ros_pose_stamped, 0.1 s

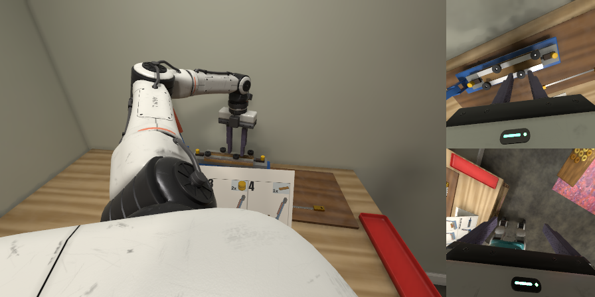R 435 -72 460, 0 0 -100, 0 -100 0, 128. L 255 722 143, 0 1 -100, 85 -53 0, 40. Base. Head 80 32. Camera 86 88 564, 15 83 -53, 98 -18 0
right_pose: {position: {x: 0.4346, y: -0.0719, z: 0.4601}, orientation: {x: -1.000, y: 0.000, z: 0.000, w: 0.000}}
right_gripper: {position: 0.1280}
left_pose: {position: {x: 0.2547, y: 0.7221, z: 0.1425}, orientation: {x: -0.876, y: -0.483, z: -0.002, w: 0.003}}
left_gripper: {position: 0.0402}
base: {forward: 0.0000, left: 0.0000, turn_left: 0.000}
head: {pan: 1.389, tilt: 0.560}

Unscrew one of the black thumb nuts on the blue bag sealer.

right_pose: {position: {x: 0.4347, y: -0.0720, z: 0.4601}, orientation: {x: -1.000, y: 0.000, z: 0.000, w: 0.000}}
left_pose: {position: {x: 0.2555, y: 0.7210, z: 0.1365}, orientation: {x: -0.900, y: -0.436, z: -0.002, w: 0.003}}
base: {forward: -0.0001, left: -0.0001, turn_left: 0.000}
